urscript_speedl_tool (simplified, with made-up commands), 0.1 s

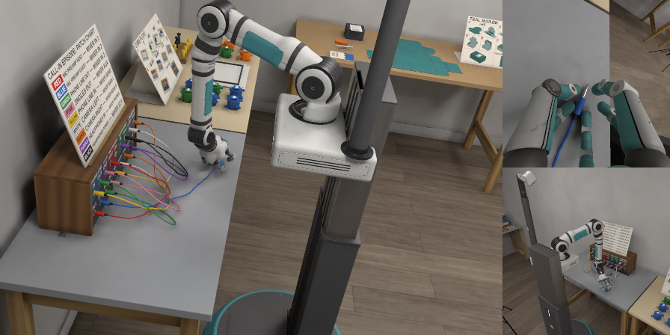R 38 1138 1771, 33 73 60, 72 21 -66, 39, tips 0 -28 147, 27 -9 147, 16 22 147, -16 23 147, -27 -9 147. Camera 1169, 7 55 83, 99 -13 0

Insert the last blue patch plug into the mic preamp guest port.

speedl(in_tool([0.000, 0.000, 0.000, 0.00, 0.00, 0.00]), a=5)
rq_move(192)
set_thumb([0.000, 0.000, 0.000])
set_index([0.000, 0.000, 0.000])
set_middle([0.000, 0.000, 0.000])
set_ring([0.000, 0.000, 0.000])
set_little([0.000, 0.000, 0.000])
